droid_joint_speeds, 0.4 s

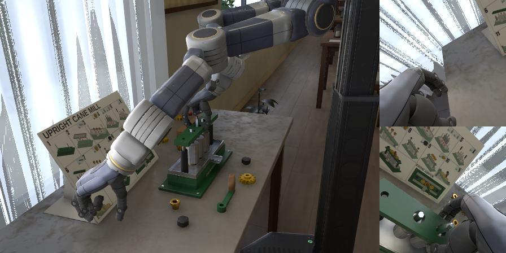R joints -13 78 -110 87 46 -90 125, 400 96 174, 0 0 -100, 97 -26 0, 44, tips 14 17 124, 23 76 125, 6 76 125, -10 43 56, -22 42 51. L joints 36 78 98 34 -51 -67 -84, 519 636 193, 0 0 -100, -100 0 0, 45, tips 15 -17 125, 24 -76 126, 6 -76 125, -10 -41 66, -21 -39 59. Torso joints 678. Base. Camera 241 1200 622, 15 -91 -37, -99 -15 -3

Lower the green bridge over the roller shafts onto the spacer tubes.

[-0.02, -0.12, -0.06, -0.11, -0.10, 0.08, 0.02, 0.70, -0.005, -0.060, 0.020, 0.004, 0.034, 0.010, -0.001, 0.029, 0.009, 0.000, 0.000, 0.000, 0.000, 0.000, 0.000, 0.00, 0.00, 0.00, -0.01, 0.00, 0.00, 0.00, 0.53, 0.000, 0.000, 0.000, 0.000, 0.000, 0.000, 0.000, 0.000, 0.000, 0.000, 0.000, 0.000, 0.000, 0.000, 0.000, 0.000, 0.000, 0.000, 0.000]
